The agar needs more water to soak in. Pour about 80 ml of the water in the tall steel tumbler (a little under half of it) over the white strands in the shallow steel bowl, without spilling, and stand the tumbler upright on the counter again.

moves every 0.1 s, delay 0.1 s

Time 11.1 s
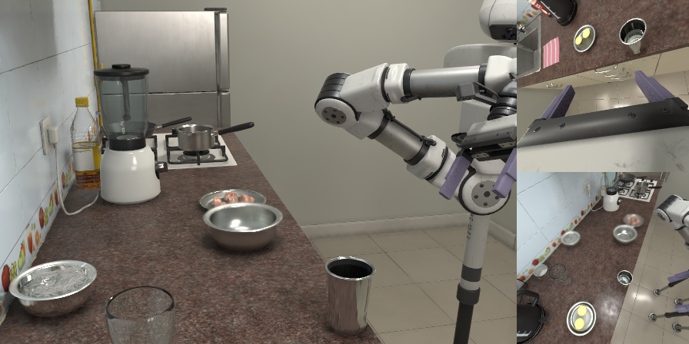C517 R579565434447572456471533590110e541541516

hold
R498502501501500501500
R495505503502501502500
R489511505503502504500
R482518508505503506500
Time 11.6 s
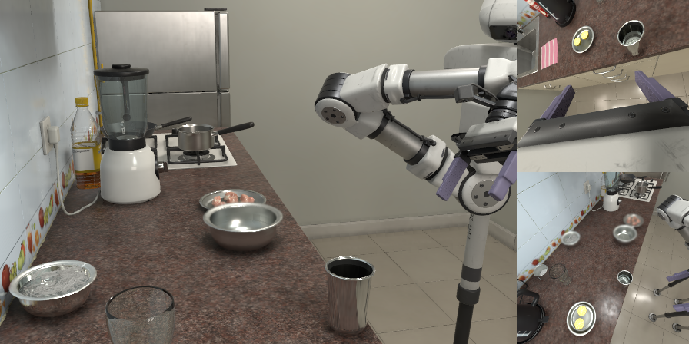C517 R578567435445572458471531591110e541541516

R476525510507503508500
R472529511509503509500
R470530510509503509500
R470529508509503508500e498504507
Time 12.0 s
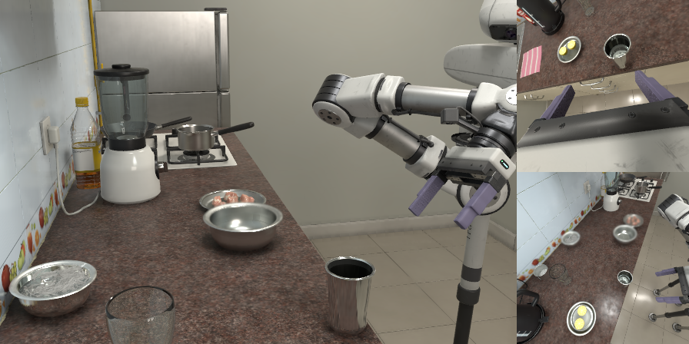C517 R567578439435569468472517594110e541542521

R472526506508503507500e498504503
R475522503507503506500e499502501
R480517501505502505500
R486512500504501504500
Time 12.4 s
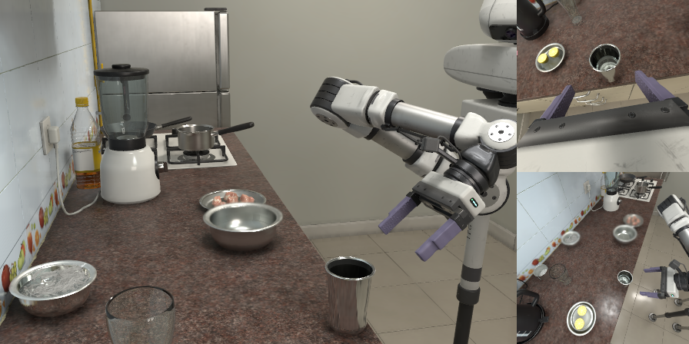C517 R555589441427565479475503597110e540543523

R492507500
R496503499501500501500
R498501499
hold
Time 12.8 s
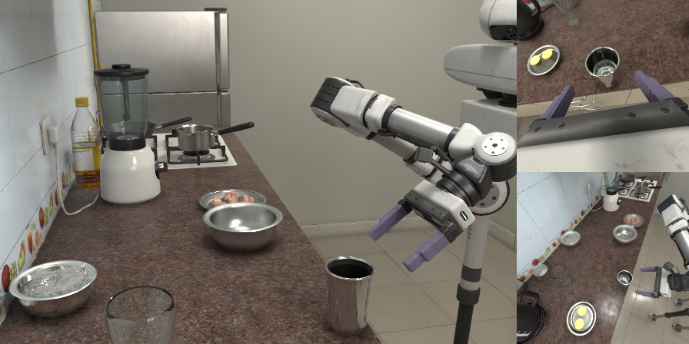C517 R552592441425563481475500597110e540543522

hold
R500501500
R497505500
R492510499
R484518497
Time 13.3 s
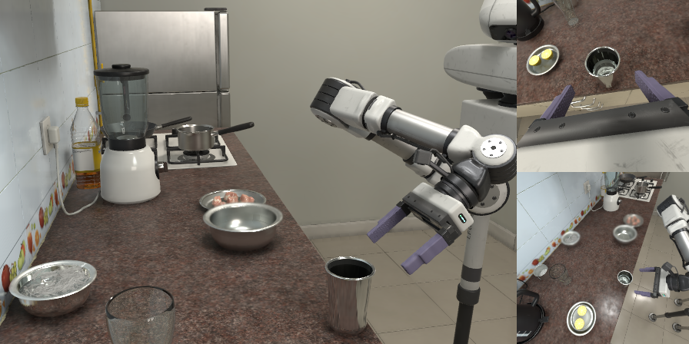C517 R551593440425563481475500597110e540543522

R478525496
R475528495
R474526495
R477522495
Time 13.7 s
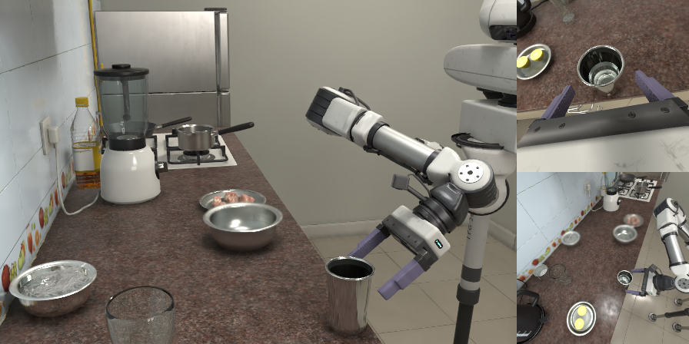C517 R541604438425563481476500597110e538548524

R482517496
R487512497
R491508498
R495504499
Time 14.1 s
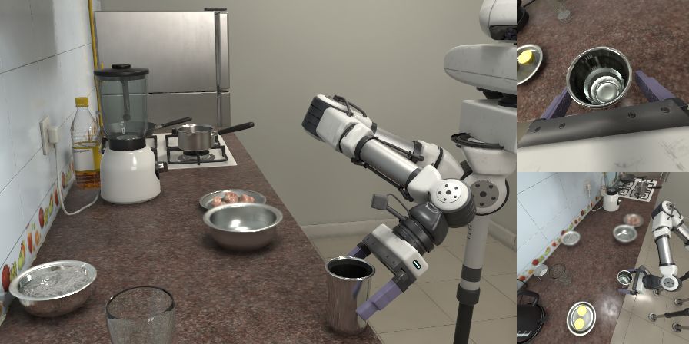C517 R534610437425563481476500597110e536552525

R498502499
hold
R500500500
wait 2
R500500500500500500460
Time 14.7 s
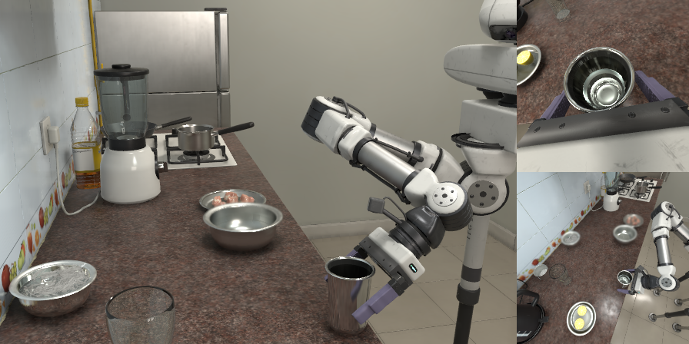C517 R533611437425563481475500597110e535553525

R500500500500500500460
R500500500500500500460
hold
R500500500500500500460
R500500500500500500460
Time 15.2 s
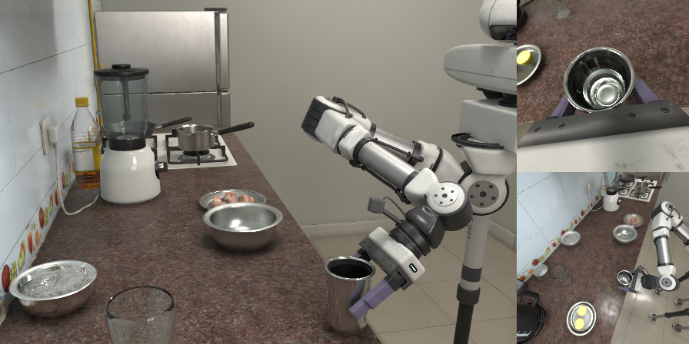C517 R533611436425563481475500597076e535553525

R500500500500500500460
R500500500500500500460
R500500500500500500490
R500500500500500500490
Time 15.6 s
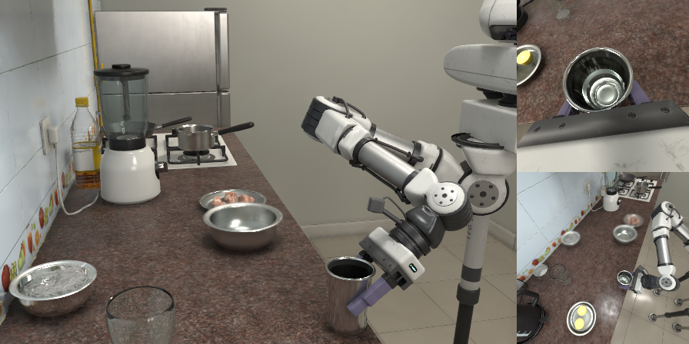C517 R533611437425563481475500597067e535553525

R500499500500500500490
R500495500
R499489500
R492478502e498508511
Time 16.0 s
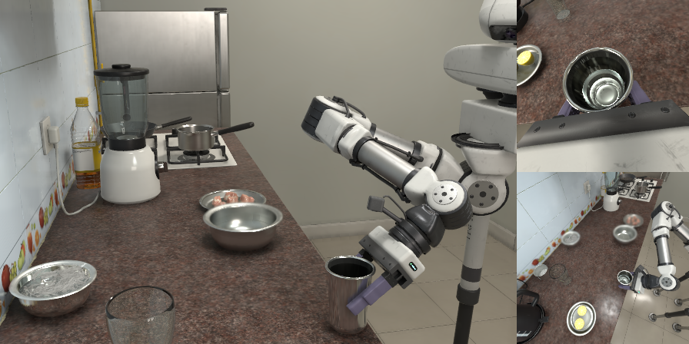C517 R533610436425563481475500597067e536553526

R482469505e499511519
R468471509500501500500
R458477512500502501500
R453483513500503501500
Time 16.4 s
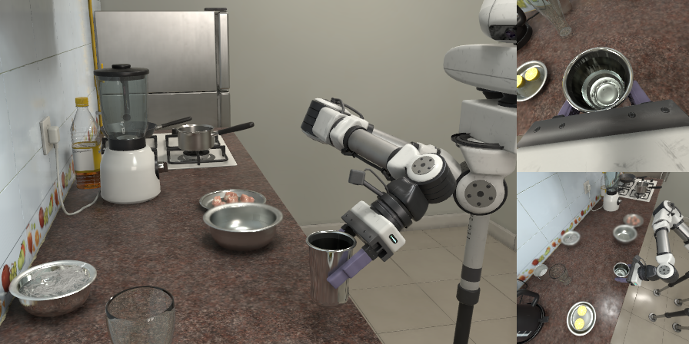C517 R522599439425563482476500597067e536555533

R450487514500503501500
R450491514500504502500
R450493514500504502500
R450495514501504502500
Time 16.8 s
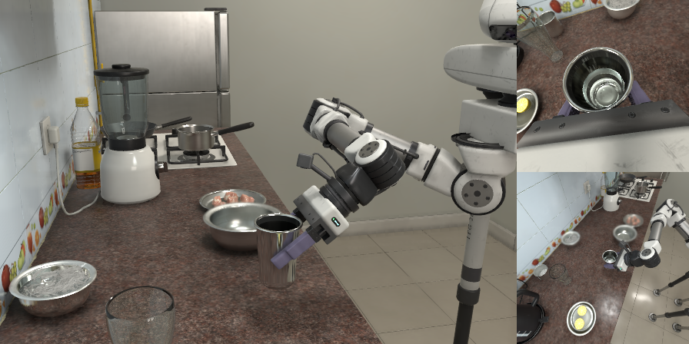C517 R501594444423562486481499598067e538557542

R450496515503504502500
R450496514505502503500
R450497514507501503500
R449498514509500503500
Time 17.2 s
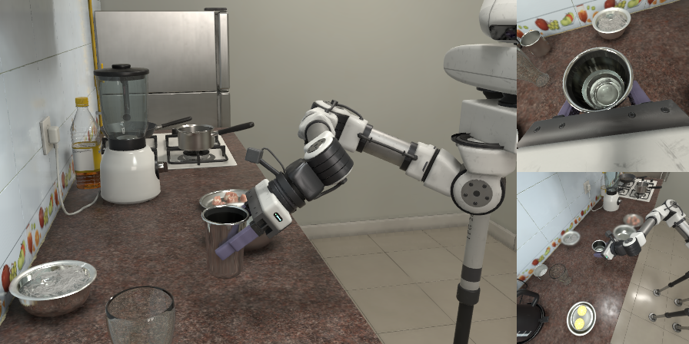C517 R478593450421560492486493599067e538558545

R449498514511499503500
R450499514512498502500
R451499514512498502500
R451500513512498502500
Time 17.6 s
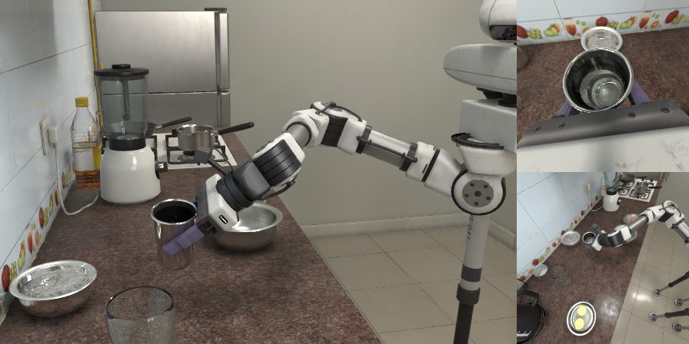C517 R456592457419558501485477596067e537559541

R450500513512497501500
R450500513512497501500
R451501513512497501500
R451502512512496500500
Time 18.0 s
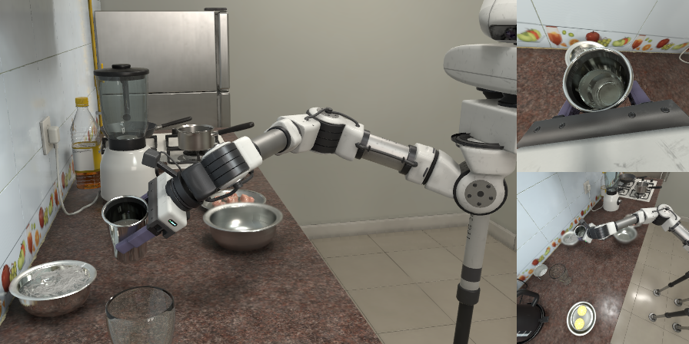C517 R434593463418556508482460590067e534561533

R451502512512495500500
R455502511511495500500
R461502509510495499500
R470501506508496500500
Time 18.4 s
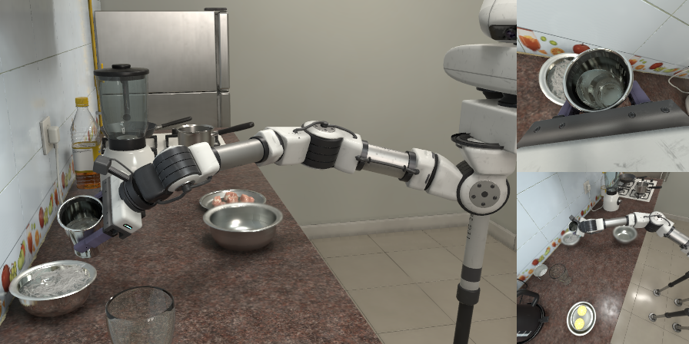C517 R413594468418555512476446581067e531566521

R478500504506497500500
R487499502
R495499500501499500500
R499499498
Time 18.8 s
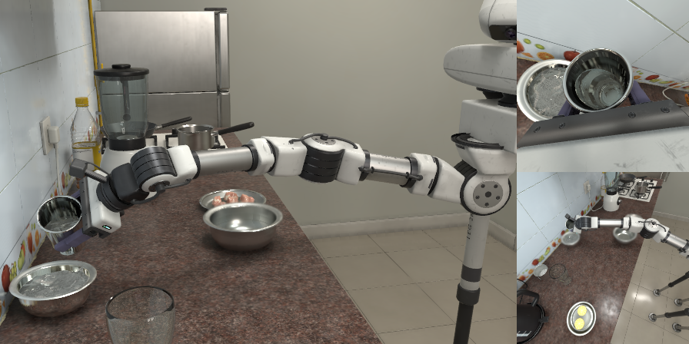C517 R404594470417555513473441576067e530570510

hold
hold
hold
hold
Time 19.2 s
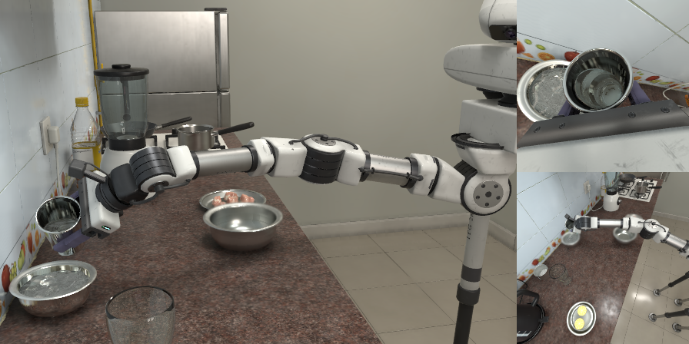C517 R404594470417555513473441576067e530571509

hold
hold
hold
hold
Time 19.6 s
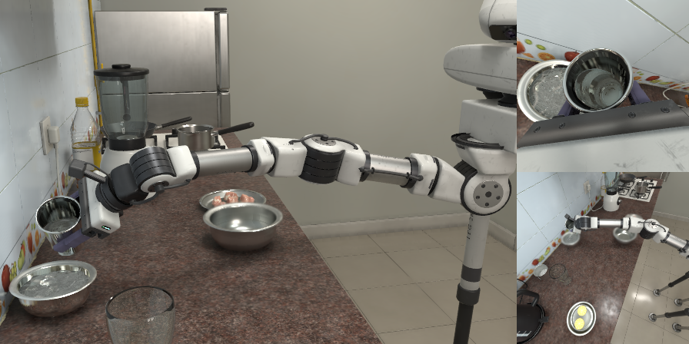C517 R404594470417555513473441576067e530571509

hold
hold
hold
hold
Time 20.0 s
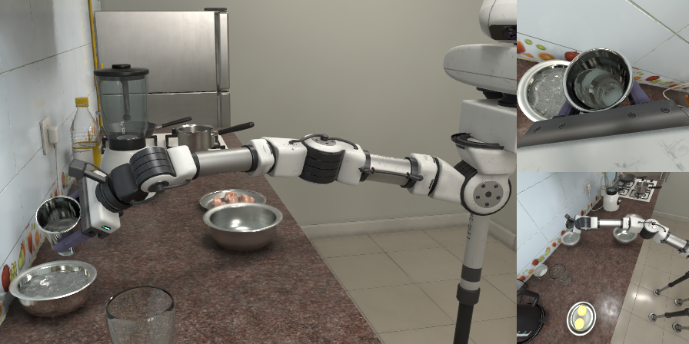C517 R404594470417555513473441576067e530571509

hold
hold
hold
hold
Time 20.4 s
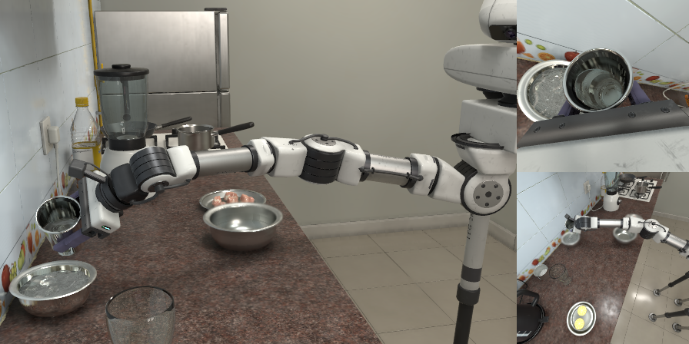C517 R404594470417555513473441576067e530571509

R500500501503498500500
R499502502506496500500
R498503503508495499500
R498504503510493498500
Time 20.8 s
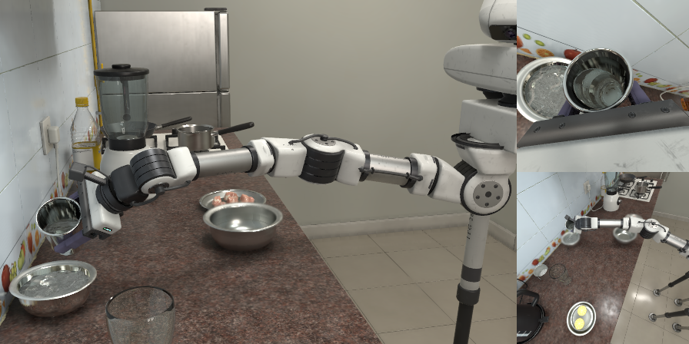C517 R404595470417554513470437571067e530571510

R498504502512492498500
R497504503512492498500
R497504502511493498500
R498503502510494498500
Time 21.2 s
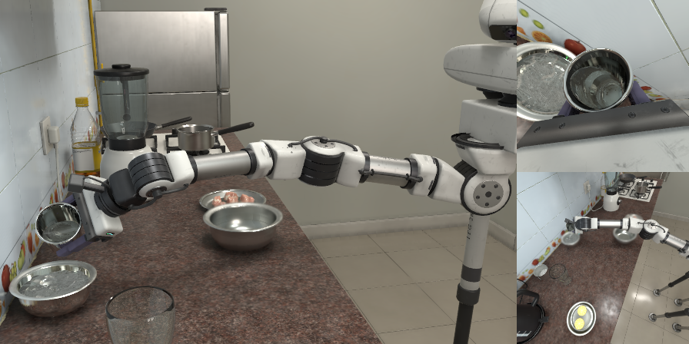C517 R403597471417555513460427555067e530572509

R499502500509494499500
R499501499508495499500
R499501499507495499500
R499500499506495499500
